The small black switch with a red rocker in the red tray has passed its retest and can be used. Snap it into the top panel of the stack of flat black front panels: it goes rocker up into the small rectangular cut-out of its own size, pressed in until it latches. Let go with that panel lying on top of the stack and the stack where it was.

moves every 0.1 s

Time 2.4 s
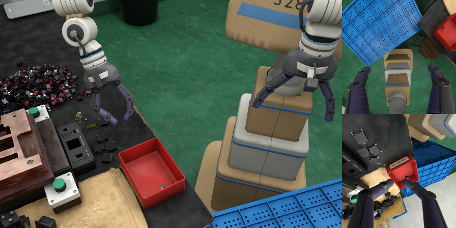C545 R469646391537586464593467517020t500480646i500517646e453571471 L564613369500600500404500527126t500575646i500426647e617536372

R546524454491470505500e506530444
R542514457492471507500e509517444
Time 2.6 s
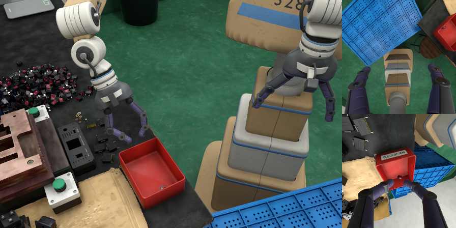C545 R478651381541585467588472539021t500481646i500518646e454577459 L564613369501600500404501527126t500575646i500426647e617536372

R539509459492471510500e512510444
R533503464493472512500e514501449
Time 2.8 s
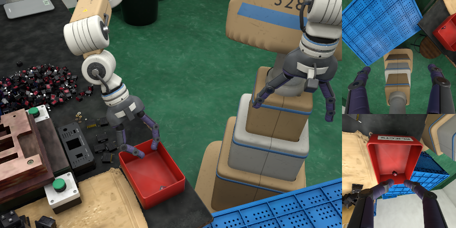C545 R486653372542586472579481558021t500481646i500518646e457580447 L564613369501600500404501527126t500575646i500426647e617536372

R527499470494475512500e514495455
R519496474494479511500e513492462
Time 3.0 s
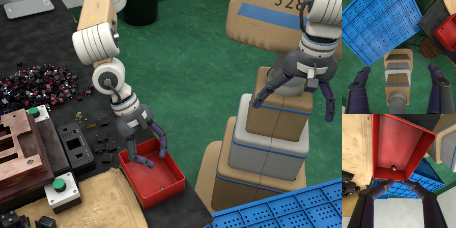C545 R491653366539589475568490573021t500481646i500518646e459579438 L564614369501600500404501527126t500575646i500426647e617536372

R514495480495483510500e512492469
R509494486497487508500e510491479
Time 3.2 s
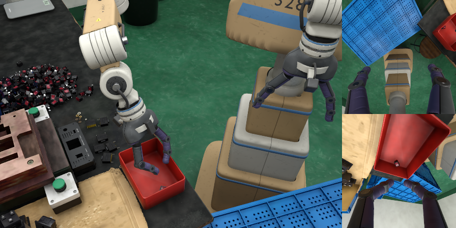C545 R493652362536590477559497580021t500481646i500518646e462577431 L564613369501600500404501527126t500575646i500426647e617536372

R505496492498492505500
R503497497
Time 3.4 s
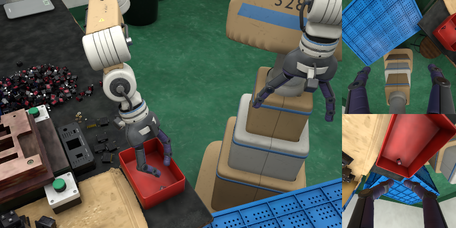C545 R494652360535591478555500583021t500481646i500518646e463575428 L564613369501600500404501527126t500575646i500426647e617536372

R502498501500500501500
hold
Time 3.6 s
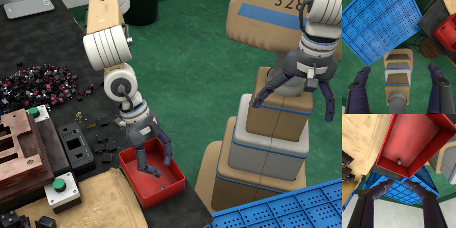C545 R494652360534591478555500583021t500481646i500518646e463575428 L564613369501600500404501527126t500575646i500426647e616536373

hold
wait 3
R502497502
